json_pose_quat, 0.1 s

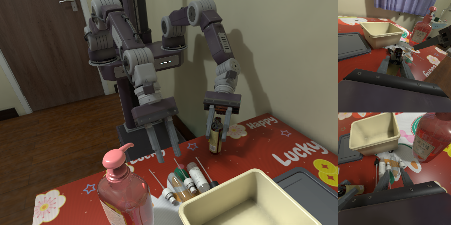R 715 -142 758, 60 2 -80, 3 -100 0, 37. L 699 17 749, 66 -62 -42, -69 -73 0, 34. Camera 1075 -279 1147, -77 31 -55, 41 91 -6
{"right": {"position": [0.715, -0.142, 0.758], "rotation": [0.005, -0.948, -0.014, -0.318], "gripper": 0.037}, "left": {"position": [0.699, 0.017, 0.749], "rotation": [0.198, 0.784, -0.311, 0.499], "gripper": 0.034}}

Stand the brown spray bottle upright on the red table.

{"left": {"position": [0.700, 0.017, 0.745], "gripper": 0.030}}
